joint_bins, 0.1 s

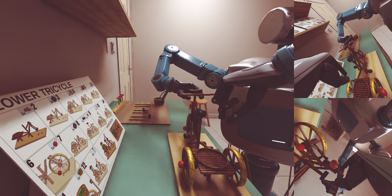R joints 9 119 -11 125 -144 -57 146, 462 -200 998, 71 70 -7, -70 72 4, 16, tips 15 25 124, 15 69 125, 6 44 70. L joints 115 10 -75 60 127 -74 -55, 577 -65 996, 0 -26 -97, 26 93 -25, 0, tips 15 -37 124, 16 -57 126, 6 -44 74. Torso joints 136. Base. Camera 923 10 1121, -69 -67 -25, -69 72 -1

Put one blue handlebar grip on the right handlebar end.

127 132 127 128 132 126 124 44 128 128 128 128 128 128 128 128 128 128 128 128 128 128 128 128 0 128 128 128 128 128 128 128 128 128 128 128 128 128
